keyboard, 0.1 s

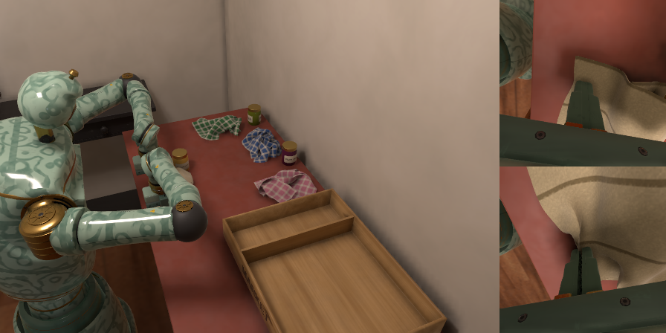R -263 892 930, 1 100 0, 93 -1 36, 2. L -328 892 1089, 1 100 0, 94 -1 35, 0. Base. Camera 906, 0 60 80, 100 1 0

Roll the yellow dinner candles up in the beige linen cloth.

L> r3 z2
